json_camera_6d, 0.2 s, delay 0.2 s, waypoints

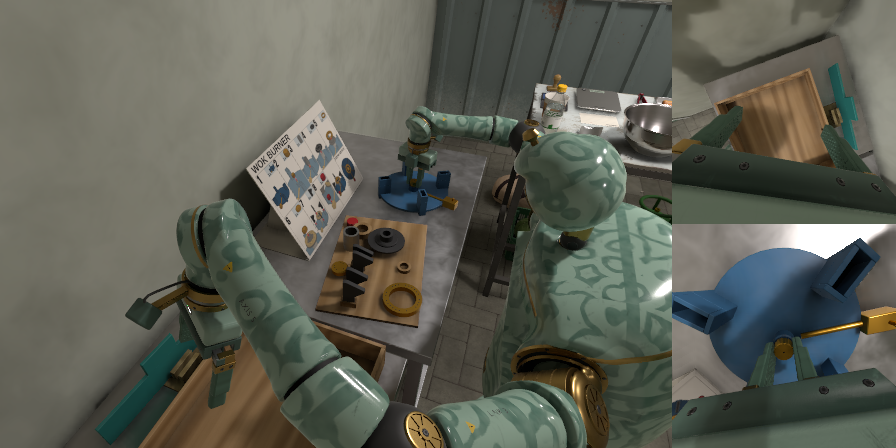R 253 -137 1328, 2 76 65, 78 40 -49, 24. L -186 192 565, -24 85 46, -56 -51 65, 110. Base. Camera 815, -3 -76 -65
{"right": {"position": [0.253, -0.137, 1.328], "rotation": [0.628, -0.515, 0.584, 0.778, 0.395, -0.488], "gripper": 0.024}, "left": {"position": [-0.186, 0.192, 0.565], "rotation": [-0.794, 0.100, -0.599, -0.558, -0.511, 0.654], "gripper": 0.110}, "base": [0.000, 0.000, 0.000]}

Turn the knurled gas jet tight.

{"right": {"position": [0.255, -0.137, 1.328], "rotation": [0.727, -0.458, 0.512, 0.687, 0.461, -0.562], "gripper": 0.021}, "left": {"position": [-0.185, 0.191, 0.565], "rotation": [-0.797, 0.098, -0.596, -0.554, -0.512, 0.656], "gripper": 0.110}, "base": [0.000, 0.000, 0.000]}
